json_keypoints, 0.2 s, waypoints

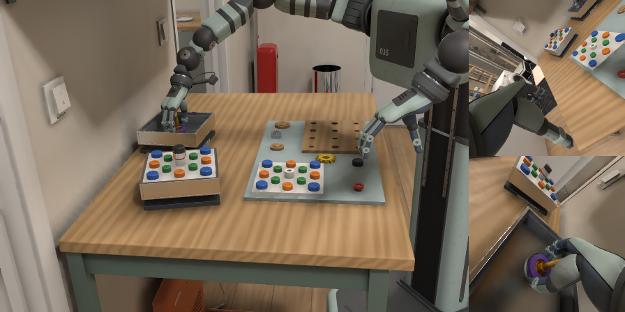R 616 -325 52, 0 -1 -100, 82 57 0, 45, tips 13 10 105, 20 67 105, 5 67 105, -8 36 48. L 414 338 183, 1 0 -100, -90 44 -1, 81, tips 13 10 103, 18 -89 104, 3 -89 105, -11 -90 102. Base. Camera 1006 1014 563, -35 -84 -40, -91 41 -5
{"right": {"points": [615.5, -324.6, 172.1, 589.0, -343.8, 52.2, 642.3, -306.9, 52.0], "thumb": [12.6, 9.8, 104.6], "index": [19.9, 67.4, 105.0], "middle": [5.2, 67.1, 105.0], "ring": [-8.4, 35.5, 47.7]}, "left": {"points": [413.7, 338.3, 302.6, 369.4, 360.6, 182.3, 459.5, 315.9, 182.9], "thumb": [12.6, 10.3, 103.3], "index": [17.8, -89.0, 104.3], "middle": [3.3, -89.5, 105.3], "ring": [-10.6, -90.1, 102.1]}, "base": [0.0, 0.0, 0.000]}

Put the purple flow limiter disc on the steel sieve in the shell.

{"right": {"points": [616.2, -325.2, 171.3, 584.9, -346.1, 51.5, 646.0, -304.4, 51.1], "thumb": [12.6, 5.6, 104.6], "index": [19.9, 70.9, 105.0], "middle": [5.2, 73.6, 105.4], "ring": [-8.4, 35.0, 50.2]}, "left": {"points": [413.8, 338.6, 302.5, 369.4, 360.5, 182.2, 459.8, 316.4, 182.9]}, "base": [0.1, 0.0, 0.000]}
